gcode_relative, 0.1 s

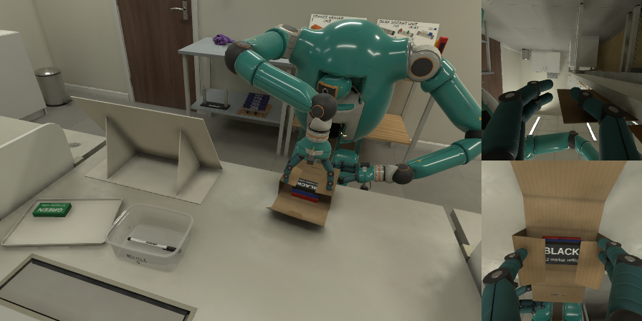R 495 -9 822, 1 1 -100, 9 -100 -1, 111, tips 0 -64 148, 12 63 149, -12 66 148. L 279 46 727, 7 -97 -24, 100 7 1, 26, tips 0 22 146, 12 -21 146, -12 -21 146. Base. Camera 1212 53 1345, -77 -30 -56, -39 92 4

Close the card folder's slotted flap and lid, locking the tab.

T1 G91 G1 X0.0 Y0.0 Z0.0 A0.0 B0.0 C0.0 S94.3
T1 M100 (index) 0.0 -0.9 0.0
T2 G91 G1 X0.0 Y0.0 Z0.0 A0.0 B0.0 C0.0 S26.0
